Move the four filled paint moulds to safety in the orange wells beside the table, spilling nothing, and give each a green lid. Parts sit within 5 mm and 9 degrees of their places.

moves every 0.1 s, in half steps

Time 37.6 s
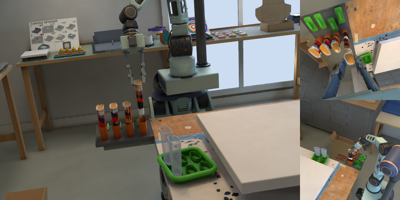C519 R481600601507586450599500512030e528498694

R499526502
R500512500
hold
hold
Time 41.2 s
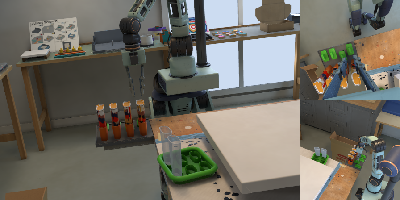C519 R478621624501600499599500512025e527499678

R500596506
R499592502
R500570500e493522439
R500546500
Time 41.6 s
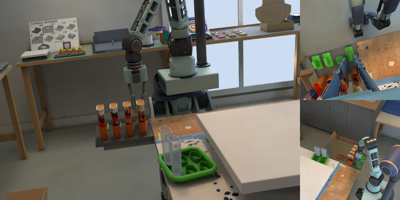C519 R478639624500600500599500512025e525504663

R500520500
R499504502500500500500
R500498500
hold
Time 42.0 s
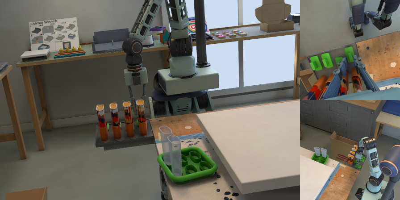C519 R478640624500600500599500512025e525505660

R500502500
R500508500
R499516502500502500500
R501530502
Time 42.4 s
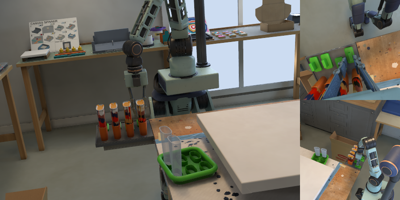C519 R478643625500600500599500511025e524506659

R502538501500502500500
R500534500
R500524500
hold
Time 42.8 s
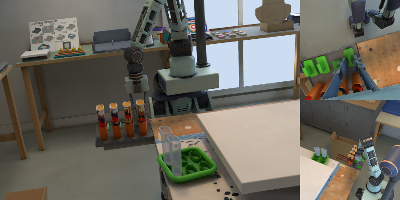C519 R478649625500600500599500510025e522508654

R500502500
hold
R500500500500500500482
hold
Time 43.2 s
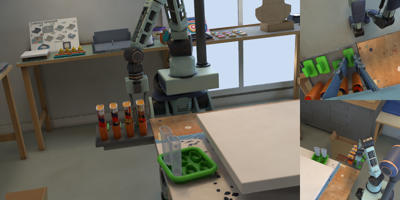C519 R478649625500600500599500510021e521508654

hold
hold
hold
hold
